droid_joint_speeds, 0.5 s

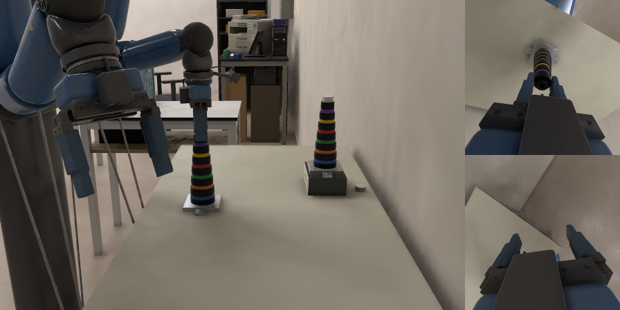R joints 30 -8 132 0 -100 0, 395 -398 291, 36 -21 -91, -50 -87 0, 94. L joints -15 -28 132 0 -104 -138, 254 170 187, 0 0 -100, -45 89 0, 34. Torso joints 844. Base. Camera 689 -862 480, -31 90 -30, 95 32 -1

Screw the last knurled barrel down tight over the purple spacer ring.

[0.00, 0.00, 0.00, 0.00, 0.00, 0.00, 0.00, 0.00, 0.00, 0.00, 0.00, 0.00, -0.18, 0.74, 0.000, 0.000, 0.000, 0.000]
